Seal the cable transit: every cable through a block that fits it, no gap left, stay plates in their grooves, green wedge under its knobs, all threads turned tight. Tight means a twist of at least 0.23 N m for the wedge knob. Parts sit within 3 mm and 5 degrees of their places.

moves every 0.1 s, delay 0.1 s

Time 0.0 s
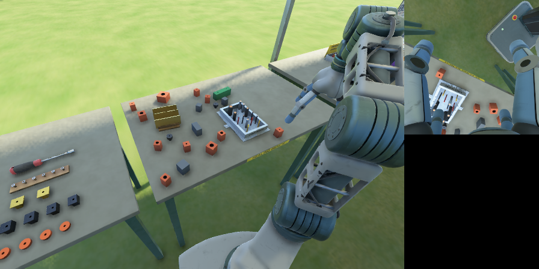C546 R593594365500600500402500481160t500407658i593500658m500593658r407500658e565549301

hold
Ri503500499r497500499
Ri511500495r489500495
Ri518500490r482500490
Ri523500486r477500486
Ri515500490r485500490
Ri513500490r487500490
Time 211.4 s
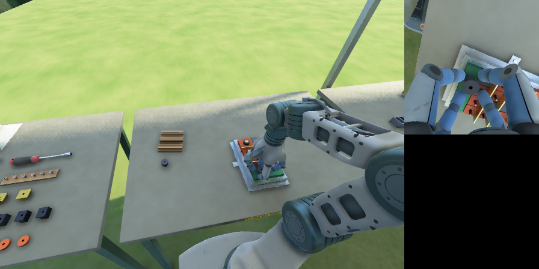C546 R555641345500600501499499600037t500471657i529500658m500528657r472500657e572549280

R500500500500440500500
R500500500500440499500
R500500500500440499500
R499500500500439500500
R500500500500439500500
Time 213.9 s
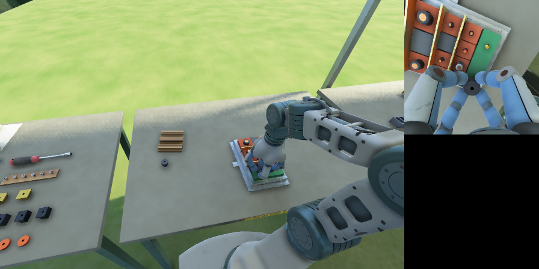C546 R555641345500600500460500408024t500480656i521500657m500522657r479500656e572549280

R499499501500556500500r516500492
R499499501500556500500
R499499501500555500500
R499499501501555500500
R499499501501556500500
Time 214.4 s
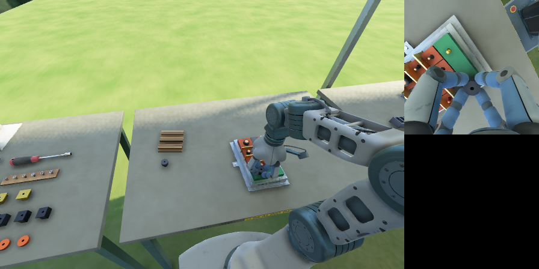C546 R555641345501600500401501485023t500480655i521500656m500522657r479500656e573549280

R499499501500556501500
R499499501500555501500
R499499502500555500500
R499499502500556500500
R499499502501556500500e501500500
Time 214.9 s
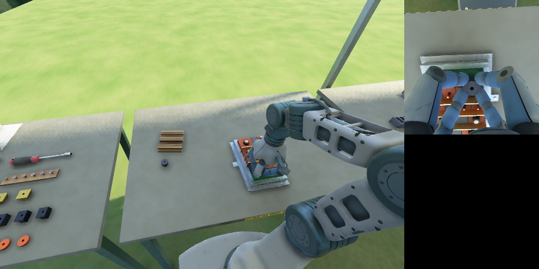C546 R555641345500600500427500569022t500480655i521500656m500521657r479500656e572549280

R500499502501556500500
R500499502501556500500
R500499502500556500500
R500499502501555501500
R500499502501555501500
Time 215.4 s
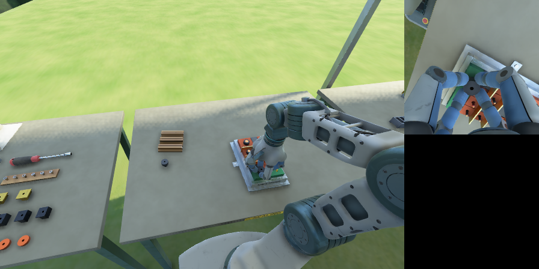C546 R555641345501600500529500596022t500480655i521500656m500521657r479500656e572549280

R500499502501556500500
R500499502500556500500e500500501
R500499502500556500500
R501499502501556500500
R500499502501556500500
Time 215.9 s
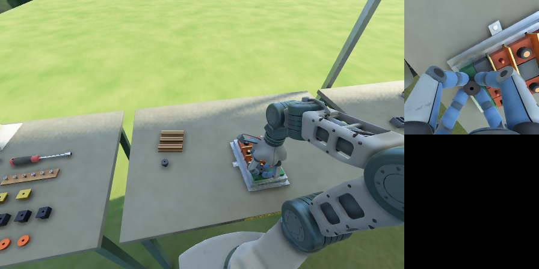C546 R555641345500600500596500526022t500480655i520500656m500521657r479500656e571550280

R500499501501556500500
R501499501500556500500
R500499501500556500500e498500499
R500499501501556500500
R500499501501549500500
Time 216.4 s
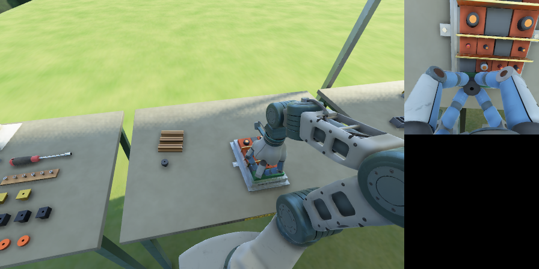C546 R555641345500600500574500432022t500480655i520500656m500521657r479500656e569550279

R500499501500529500500
hold
hold
R500499501500494500500t500507497i485500493m500485492r514500493
R500499501500485500500t500503499i493500497m500493497r506500497
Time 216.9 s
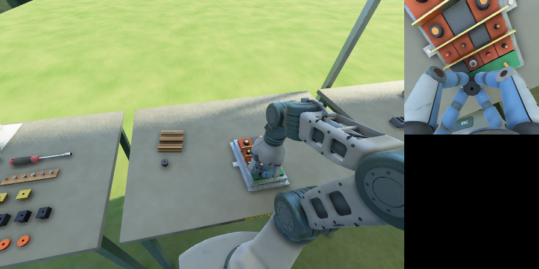C546 R555642345500600500546500411022t500480655i520500656m500522657r479500656e568551279

R500499500501466500500t500499500i501500500m500501500r499500500
R500499500501449500500t500497500i503500500m500502500r497500500
R500500500500441500500t500496500i504500500m500503500r497500500
R500500501499439500500
R500500500500439500500m500502500r499500500
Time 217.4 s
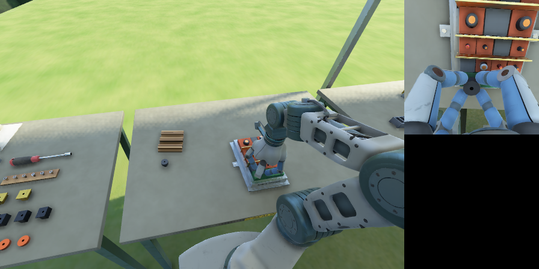C546 R555641345500600500594500467030t500476656i524500657m500525657r475500657e570550279

R501500500500440500500t500501500
R500500500500440500500t500499500i501500500m500502500r499500500
R500500500500439500500t500498501i502500500m500502500r498500500
R500500500500439500500t500497501
R500500499500440499500i502500500
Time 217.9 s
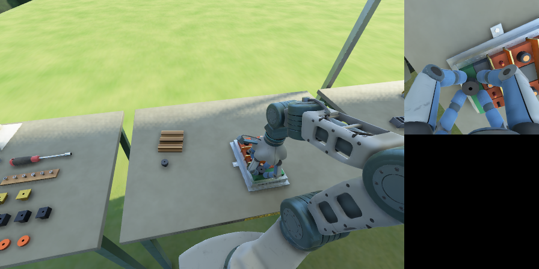C546 R555641345500600501572500569034t500475656i526500657m500527657r473500657e571550280

R500500500500440499500t500498501i502500501r499500501
R500500500500439500500
R500500500499439500500r499500501
R500500500500440499500t500499500
R500500500500440499500
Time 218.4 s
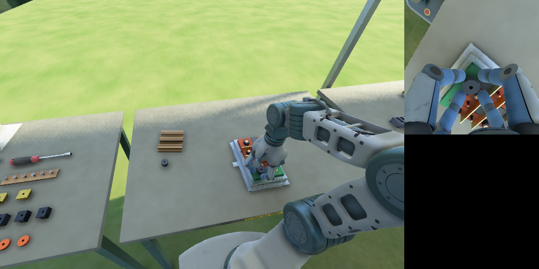C546 R555641345500600500471500596037t500472657i528500658m500528657r472500658e572549280

R500500500500440500500
R500500500500439500500
R500500500500439500500
R500499500500440499500
R500500500500440499500
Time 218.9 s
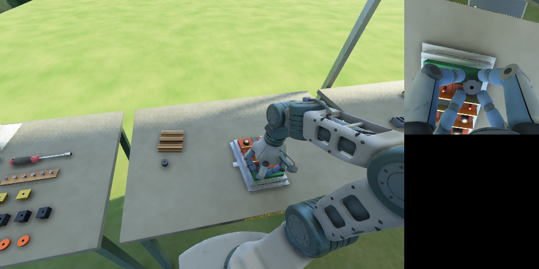C546 R555641345500600500404500529037t500472657i528500658m500528657r472500658e572549280

R500500500500440500500
R500500500500440500500
R500500500500439500500
R500500500500439499500
R500500500500440499500
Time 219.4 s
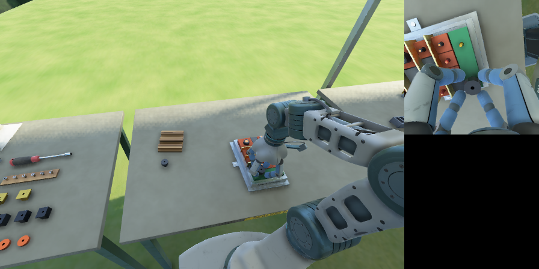C546 R555641345500600500431500428037t500472657i528500658m500528657r472500658e573549280

R500500500500444500500
R500500500500464500500
R500499500500486500500
hold
hold
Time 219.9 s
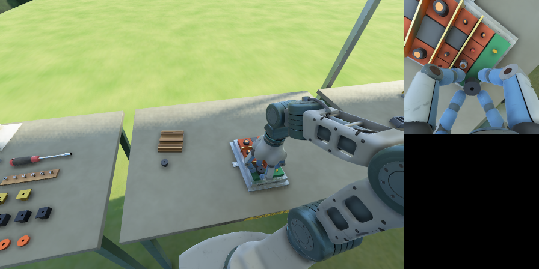C546 R555641345500600500499500400037t500472657i528500658m500528657r472500658e573549281

hold
R500500500500502500500t500504500i495500500m500495500r506500500
R500500500500505500500
R500500500500510500500t500504500i495500500r506500500
R500500500500516500500t500504500i496500500m500496500
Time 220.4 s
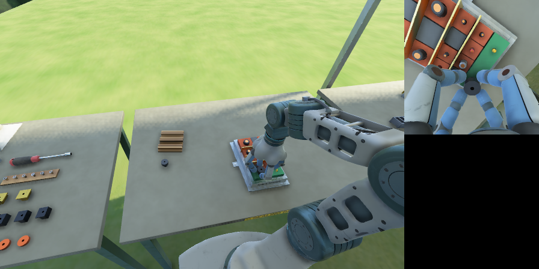C546 R555641345500600500492500400030t500475657i524500658m500524657r477500658e573549281

R500500500500531500500t500501499i496500498m500497498r504500498
R500500500500547500500t500504498i491500496m500491496r509500495
R500501501500554500500t500507496i485500493m500485493r516500492e502499501
R500500501501556500500t500509496i483500492m500483492r518500491
R500499501501556500500
